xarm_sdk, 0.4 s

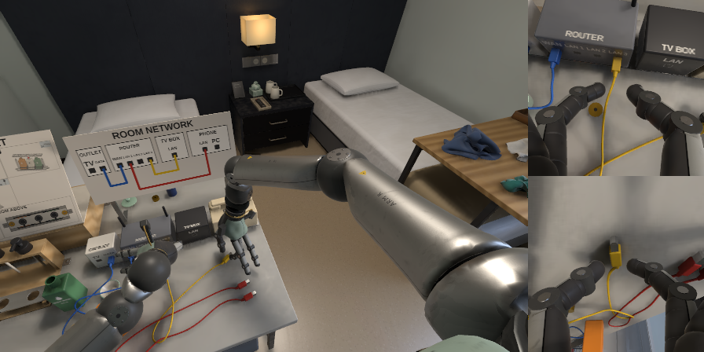R 572 -54 818, -19 28 -94, -83 -55 1, 22, tips 0 -21 145, 23 102 129, 0 19 147, -23 102 129. L 587 124 909, 70 7 -71, 8 -100 -2, 21, tips 0 20 145, 23 -103 129, 0 -19 147, -23 -102 129. Base. Camera 134 -27 1541, 70 -24 -68, -33 -95 0
right.set_servo_cartesian([571.9, -53.8, 817.8, 179.7, 19.8, -56.7])
right.set_gripper_position(147)
right.move_thumb(0.0, -20.7, 144.5)
right.move_index(23.0, 102.2, 129.1)
right.move_middle(0.0, 18.8, 146.5)
right.move_ring(-23.0, 102.4, 129.0)
left.set_servo_cartesian([586.9, 124.1, 909.0, -178.5, -44.5, 3.3])
left.set_gripper_position(144)
left.move_thumb(0.0, 20.3, 144.9)
left.move_index(23.0, -102.6, 129.3)
left.move_middle(0.0, -18.8, 146.6)
left.move_ring(-23.0, -102.4, 129.4)
base.move(0.0, 0.0, 0.0)

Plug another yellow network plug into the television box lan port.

right.set_servo_cartesian([572.1, -53.9, 806.8, 179.7, 19.8, -56.6])
right.set_gripper_position(145)
right.move_thumb(0.0, -20.0, 144.6)
right.move_index(23.0, 102.3, 129.0)
right.move_middle(0.0, 18.1, 146.5)
left.set_servo_cartesian([586.9, 124.2, 909.0, -178.5, -44.5, 3.3])
left.move_thumb(0.0, 20.0, 145.0)
left.move_index(23.0, -102.2, 129.6)
left.move_middle(0.0, -18.9, 146.5)
left.move_ring(-23.0, -102.1, 129.8)
base.move(0.1, 0.0, 0.0)
